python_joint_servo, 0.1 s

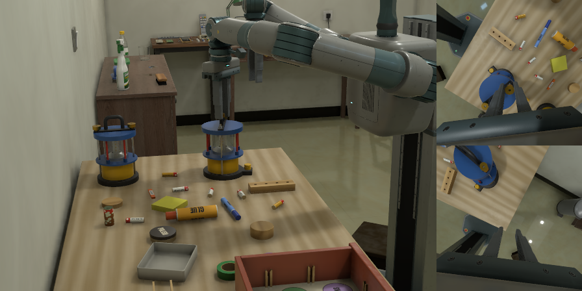R joints 130 63 -99 134 -59 96 62, 383 -300 267, 0 0 -100, 16 -99 0, 35. L joints 108 9 -93 88 108 -90 24, 580 -54 216, 0 0 -100, 81 58 0, 25. Torso joints 617. Base. Camera 1108 1728 688, -26 -92 -30, -96 28 -3
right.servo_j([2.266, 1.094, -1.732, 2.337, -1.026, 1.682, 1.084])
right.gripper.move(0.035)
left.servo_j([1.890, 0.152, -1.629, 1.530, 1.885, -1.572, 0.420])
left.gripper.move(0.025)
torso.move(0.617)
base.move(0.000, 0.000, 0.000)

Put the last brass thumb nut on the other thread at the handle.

left.servo_j([1.871, 0.154, -1.638, 1.544, 1.866, -1.555, 0.429])
left.gripper.move(0.000)
